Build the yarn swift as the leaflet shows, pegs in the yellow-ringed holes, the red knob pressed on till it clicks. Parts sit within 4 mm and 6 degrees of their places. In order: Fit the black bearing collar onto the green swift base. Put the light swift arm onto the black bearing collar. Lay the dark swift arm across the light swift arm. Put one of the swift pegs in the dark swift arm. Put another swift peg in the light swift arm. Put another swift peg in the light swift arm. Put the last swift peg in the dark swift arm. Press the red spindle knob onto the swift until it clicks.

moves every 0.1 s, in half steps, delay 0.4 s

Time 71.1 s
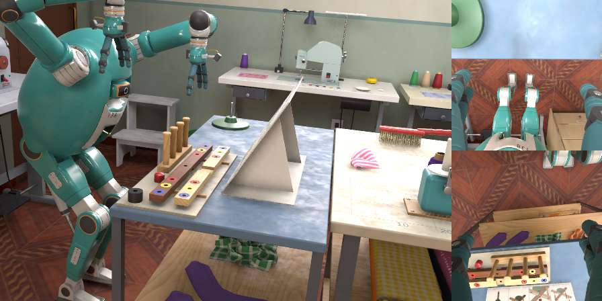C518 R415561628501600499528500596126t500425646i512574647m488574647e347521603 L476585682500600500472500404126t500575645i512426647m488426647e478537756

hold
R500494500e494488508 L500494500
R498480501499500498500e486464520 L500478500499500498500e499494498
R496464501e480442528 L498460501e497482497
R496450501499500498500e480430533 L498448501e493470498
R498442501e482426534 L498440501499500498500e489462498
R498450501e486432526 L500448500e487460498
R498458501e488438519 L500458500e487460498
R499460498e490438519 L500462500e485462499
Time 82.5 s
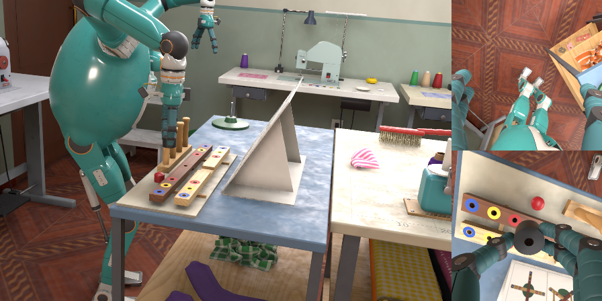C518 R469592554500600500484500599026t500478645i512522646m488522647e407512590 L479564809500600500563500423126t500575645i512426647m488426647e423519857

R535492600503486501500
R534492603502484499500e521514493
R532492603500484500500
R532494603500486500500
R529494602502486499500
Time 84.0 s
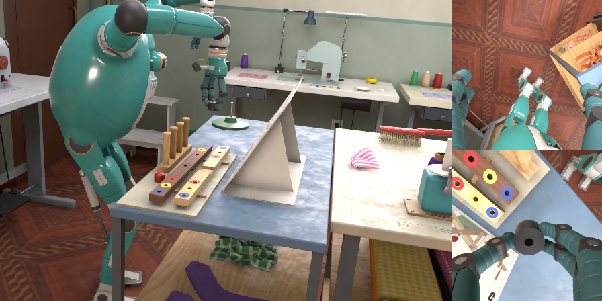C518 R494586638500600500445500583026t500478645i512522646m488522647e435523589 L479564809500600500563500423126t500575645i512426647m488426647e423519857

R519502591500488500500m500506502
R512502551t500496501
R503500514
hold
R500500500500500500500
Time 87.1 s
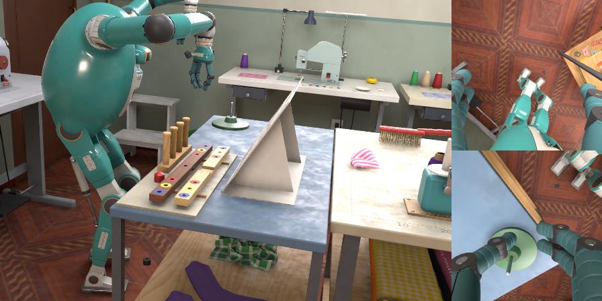C518 R480586709500600500433500574023t500479646i512519647m488520646e447533641 L458564848500600500563500423126t500575645i512426647m488426647e403519895

hold
hold
hold
hold
hold
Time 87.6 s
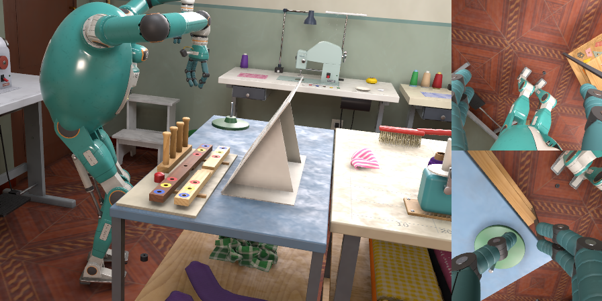C518 R476586716500600500433500574023t500479646i512519647m488520646e443533649 L454564855500600500563500423126t500575645i512426647m488426647e399519903

hold
hold
hold
R487514494t500492500i500509500m500508500
R475528488t500484500i500517500m500517500
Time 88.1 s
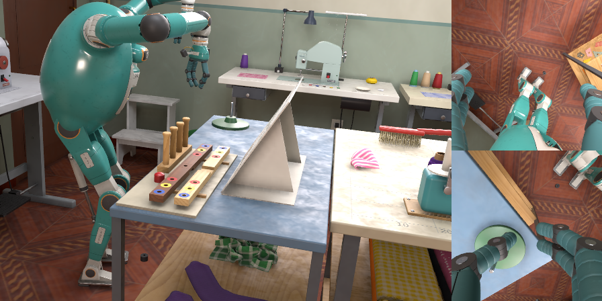C518 R477586716500600500433500574023t500479646i512519647m488520646e443533649 L455564855500600500563500423126t500575645i512426647m488426647e399519903

R461544480t500481500i500520500m500520500
R452556472
R442568467
R437576467
R438582469
R443586471t500499500
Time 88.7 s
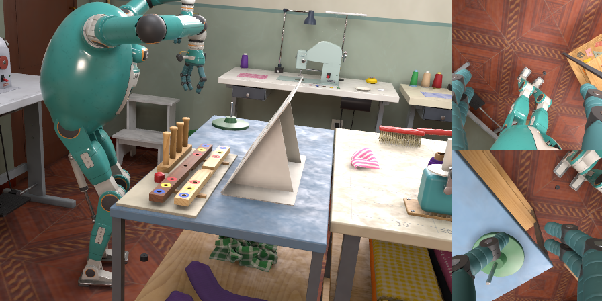C518 R472592713500600500433500574049t500466646i512533647m488533647e439534646 L455564855500600500563500423126t500575645i512426647m488426647e399519903

R452592477
R458598483502500499500
R467602490e497544497
R475604496e508552504
R483606500
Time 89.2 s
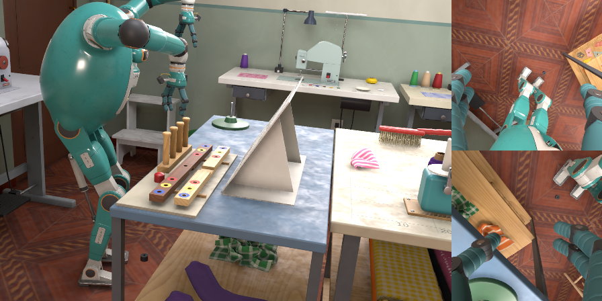C518 R456613705500600499433500574064t500459646i512540647m488540646e428538638 L455564854500600500563500423126t500575645i512426647m488426647e399519903

R488606502
R491606503
R491606503
R489608504e504572522
R491606503e503568527
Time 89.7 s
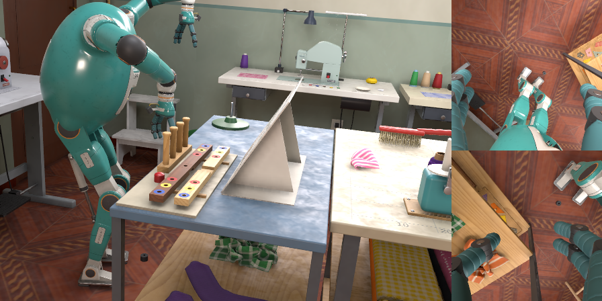C518 R448642702500600500433500574064t500459646i512540647m488540646e427552638 L455564855500600500563500423126t500575645i512426647m488426647e399519903

R491606505e499570528
R491606505e494570530
R489606504e490570533
R491606503e490568537
R491606503e489568542
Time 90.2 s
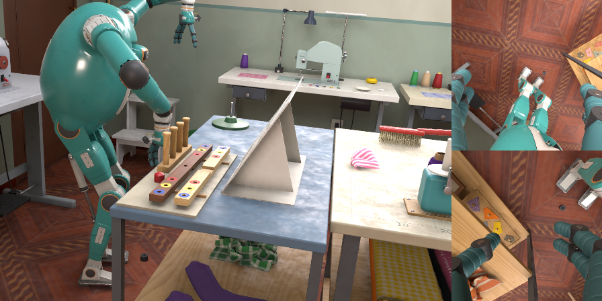C518 R446671703500600500433500575064t500459646i512540647m488540646e428572643 L455564854500600500563500423126t500575645i512426647m488426647e399519903

R491604503499498498500e488566544
R491596505e488560544
R493584505e488552544
R494564502
R496546501
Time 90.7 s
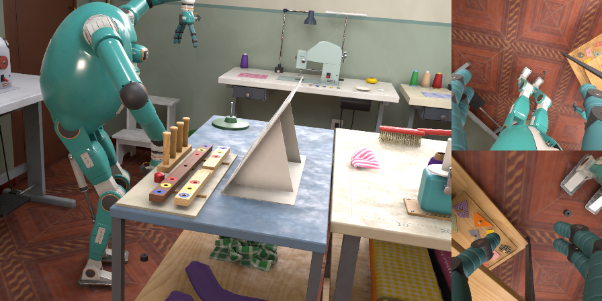C518 R443698704499600500433499575064t500459646i512540647m488540646e426591653 L455564854500600500563500423126t500575645i512426647m488426647e399519903

R498526501
hold
hold
hold
R497504499 L500504500
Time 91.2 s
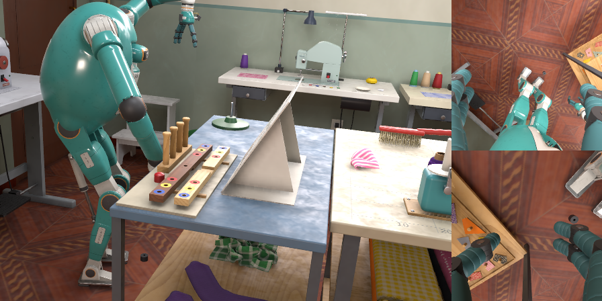C518 R442722705500600500433500574064t500459646i512540647m488540646e423604664 L455564854500600500563500423126t500575645i512426647m488426647e399519903

R492512501501500502500e485518495 L502512499501500502500e507516502
R490522501e475536490 L503524501e511532502
R489532500499500503500e475548488 L502534499e510544505
R499536498e478554486 L500536500500500500500e508548504
R498544501500500500500e477560489 L498544501e506552504
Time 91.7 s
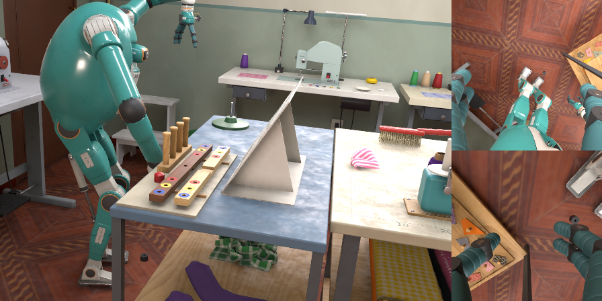C518 R441723705500600500433500574064t500459646i512540647m488540646e423605665 L455564854500600500563500423126t500575645i512426647m488426647e399519903

R501550502e477562495 L500550500e503552503
R504550501e480558498 L500550500e503548503
R503544501e484554497 L500544500e503544501
R503538501e487548494 L500538500e503540501
R503538501e488546496 L499536498e502540499
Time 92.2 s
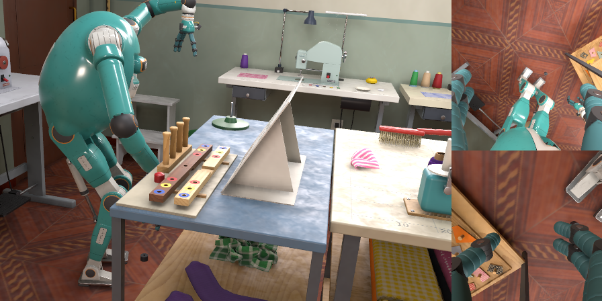C518 R439734705498600500433499574064t500459646i512540647m488540646e416618662 L455576855498600500563501423126t500575645i512426647m488426647e401530904

R504540501e487548498 L498538501e500540500
R503538501e489546498 L498538501e500540500
R500538500e489544498 L500540500e500538500
R502538499e489544500 L500538500e500536500
R503542501e488546502 L500540500e497534499
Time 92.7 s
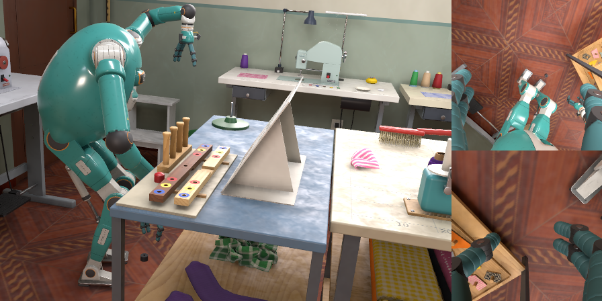C518 R439746705498600500433499574064t500459646i512540647m488540646e412633662 L455587854499600500563501423126t500575645i512426647m488426647e402542904

R503542501501500497500e489546504 L500542500e497534499
R502540499e488544502 L500540500e497532499
R502540499e491544503 L500538500e495530498
R503538501e491544503 L500538500e497530497
R501538502e491544503 L500540500e497530497
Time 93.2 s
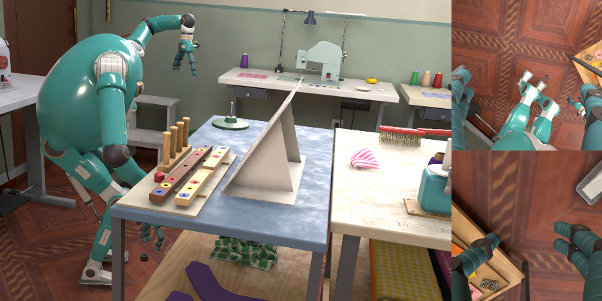C518 R440757705498600500433499574064t500459646i512540647m488540646e409646662 L455598855498600500564501423126t500575645i512426647m488426647e401553904

R500542500e489546506 L500542500e495528498
R500542500e489546506 L500542500e492526496
R502540499e489544506 L500540500e492524494
R503540501e489544506 L500540500e492522494
R501540502e489544506 L500540500e492522494
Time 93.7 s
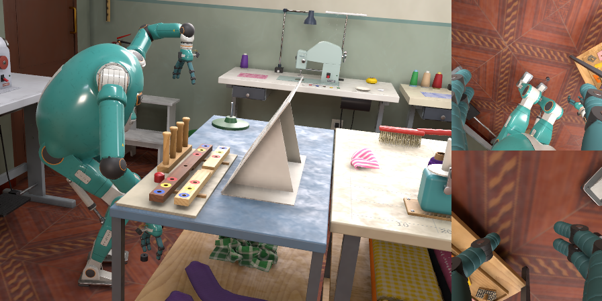C518 R440768705499600500433499574064t500459646i512540647m488540646e407657662 L455609855498600500563501423126t500575645i512426647m488426647e400561904

R503540501e487544507 L500538500e491520493
R502536499e485544505 L500536500e490518491
R502532499e484542502 L500530500501500497500e490520489
R503522501499500498500e483536500 L499522498e490518491
R503512501e482524504 L499512498e491506493
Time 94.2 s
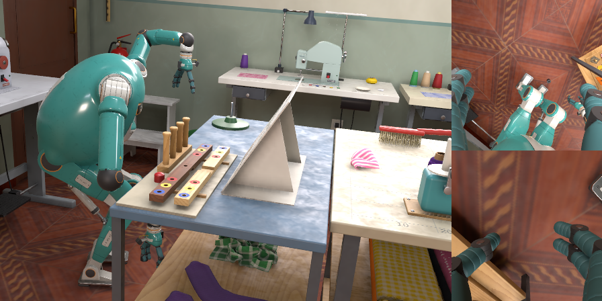C518 R441779706499600500433499574064t500459646i512540647m488540646e404670664 L455620855498600500564501423126t500575645i512426647m488426647e398568902

R502504499e486510507 L498504501e494496494
hold
hold
hold
hold
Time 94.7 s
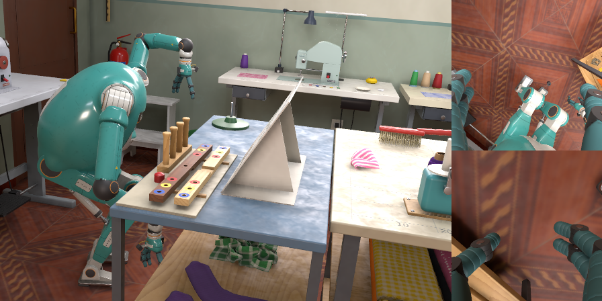C518 R441785705500600500433500574064t500459646i512540647m488540646e400680665 L455626854500600500564500423126t500575645i512426647m488426647e396572900

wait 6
R498500513
R495502529499500503500
R493502547497502503500
R491502558495502504500
R486504575496500506500e520524544
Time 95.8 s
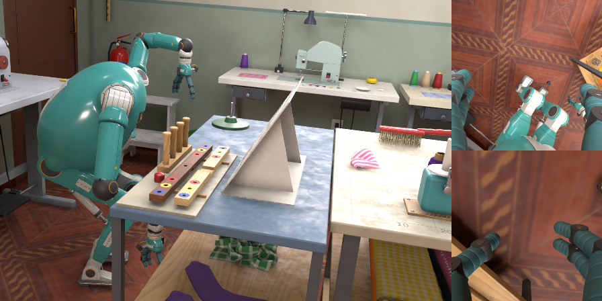C518 R442785705500600500433500574064t500459646i512540647m488540646e399680665 L455626855500600500564500423126t500575645i512426647m488426647e395571900

R484504588496500506500e544522546
R485504596494502506500e553522555
R486504598493502509500e549522568
R484502599494502508500e544520576
R484502599494502508500e549514578
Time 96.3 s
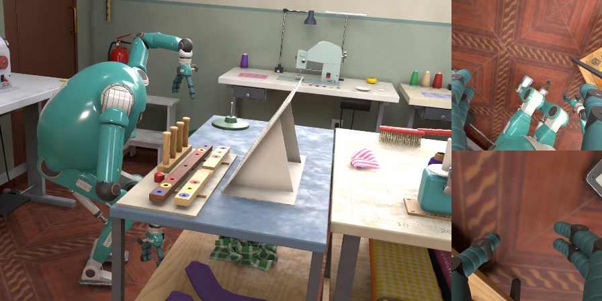C518 R439786719496600497433500575064t500459646i512540647m488540646e401685674 L455626855500600500564500423126t500575645i512426647m488426647e395571900

R481506591494500506500e552508577
R479506579496500506500e546504571
R472508559e530500555
R467512539e516500539
R472510523e506500523
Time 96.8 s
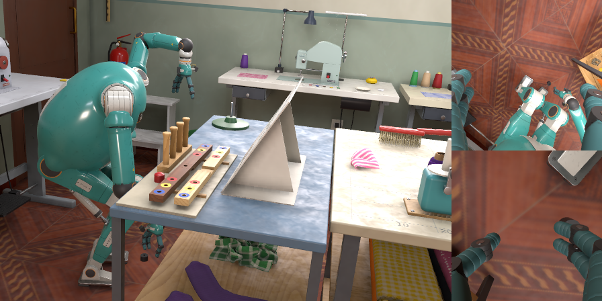C518 R435787746489599492435499576064t500459646i512540647m488540646e414690693 L455626855500600500564500423126t500575645i512426647m488426647e395571900

R481506513e505500513
R489504506e502500506
Re501502502
hold
R500500500498500501500
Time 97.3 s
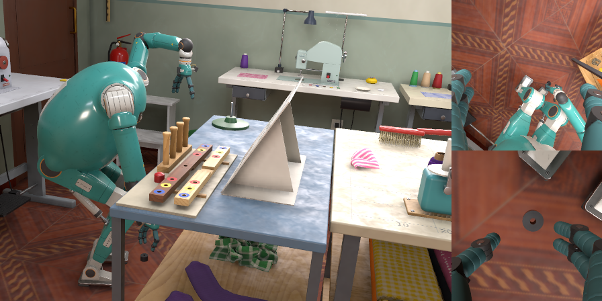C518 R427789760487599489435500576064t500459646i512540647m488540646e421690706 L455626855500600500564500423126t500575645i512426647m488426647e395571900

hold
R500500500
R499504498t500504500i500496500m500496500
R495528498t500512500i500488500m500488500e509498514
R492552496t500512500m500488500e516496535
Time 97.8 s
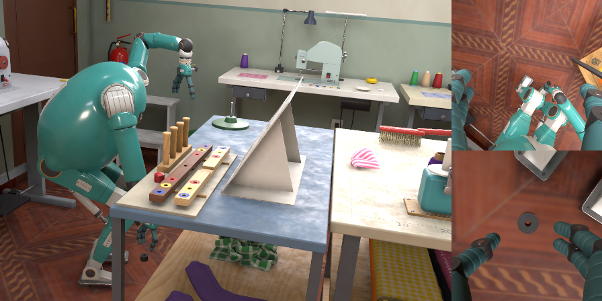C518 R426790761487599489435500576064t500459646i512540647m488540646e422690707 L455626854500600500564500423126t500575645i512426647m488426647e395571900

R494558496t500512500i500488500m500488500e513496544
R495550498t500512500i500488500m500488500e505496545
R495534498t500505499i500497500m500497500e501496534
R497518499t500513496i500490498m500491498e501496521
R499508498t500502500i500499500m500499500
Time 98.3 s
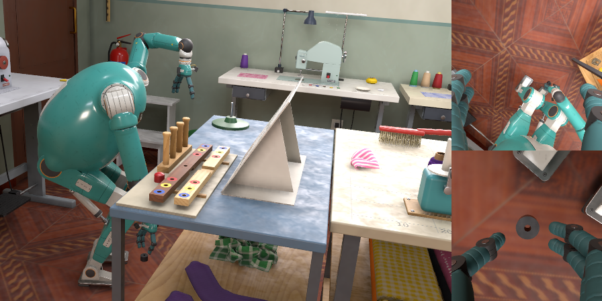C518 R425796761487598489435500576048t500467646i512532647m488532647e423690711 L455626854500600500564500423126t500575645i512426647m488426647e395571900

R500502500t500510497i500492498m500492498
Rt500518494i500485495m500486496
Rt500524490i500480493m500481494
Rt500522491i500481494m500484495
Rt500520492i500482494m500485495
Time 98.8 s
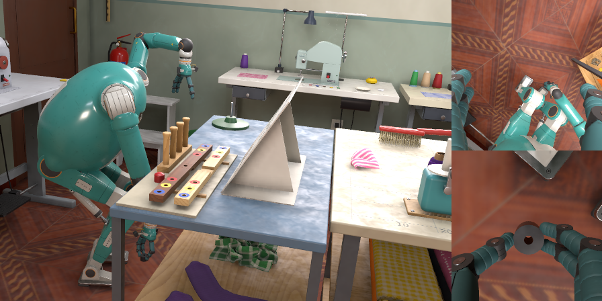C518 R424804760487598489435500576028t500478645i512523646m488523646e424689719 L455626855500600500564500423126t500575645i512426647m488426647e395571900

Rt500518493i500484495m500487496
Rt500517493i500485495m500488496
Rt500516494i500486496
Rt500515494m500489497
R501490502i500487496
R503478503t500515495m500490497
R506462504t500514495
R509450501
R516438490i500488496
R522430479
R530432464
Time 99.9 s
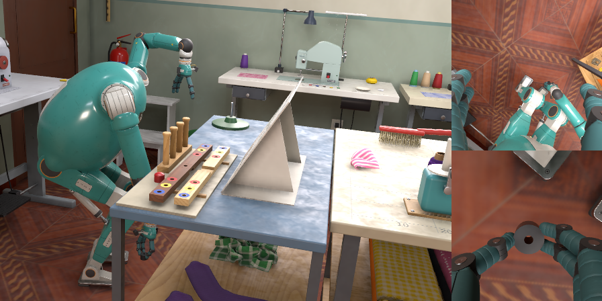C518 R424802761487598489435499576025t500479645i512523646m488521646e425689716 L455626855500600500564500423126t500575645i512426647m488426647e395571900

R535436449
R538440440e539468423
R538444440
R535448443
R531452449
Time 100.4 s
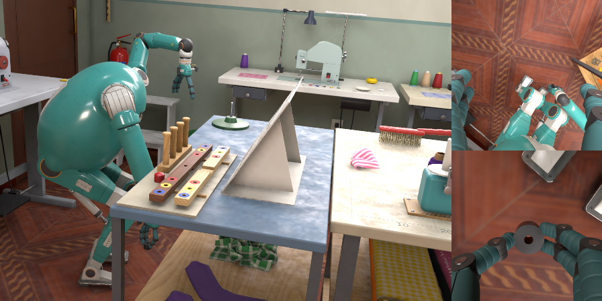C518 R429785757487599489435500576025t500479645i512523646m488521646e433687700 L455626855500600500564500423126t500575645i512426647m488426647e395571900

R528460458
R521470469
R511484483
R504496494
hold
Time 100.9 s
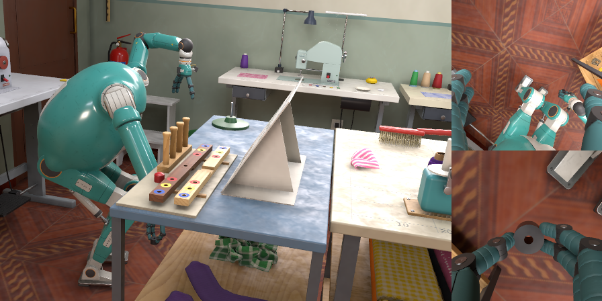C518 R439769741487599489435500576025t500479645i512523646m488521646e440678681 L455626855500600500564500423126t500575645i512426647m488426647e395571900

hold
hold
R500494500 L500494500
R503486501e485492499 L500484500e497482499
R504476501e474484499 L500474500e497470499
R500468500e473474501 L500466500e498466501
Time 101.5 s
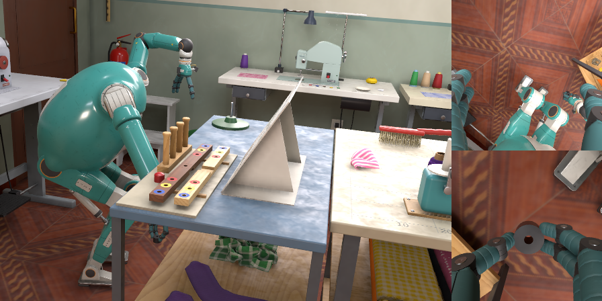C518 R442765737487599489435500576025t500479645i512523646m488521646e442675677 L455626855500600500564500423126t500575645i512426647m488426647e395571900

R500462500e475468500 L500462500e501466502
R500452500e476464498 L500454500e501464504
R500448500e480462497 L500448500e503466503
R501452502e484464497 L499450498e504470505
R501460502e487466500 L500460500e504472505
